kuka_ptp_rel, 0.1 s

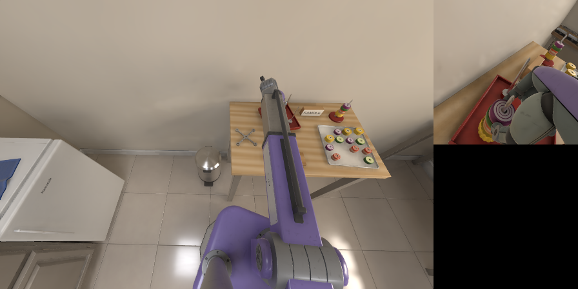R joints -16 87 200 -34 -64 86, 824 142 119, 23 16 -96, 58 -82 0, 14, tips 15 27 122, 15 78 123, 6 33 76, -8 30 68, -17 31 61. Torso joints 706. Base. Camera 20 197 810, 49 19 -85, 36 -93 0

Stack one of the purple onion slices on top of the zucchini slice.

GRIP(14.6)
SET_ring({ring_x 1.1, ring_y 0.2, ring_z -0.8})
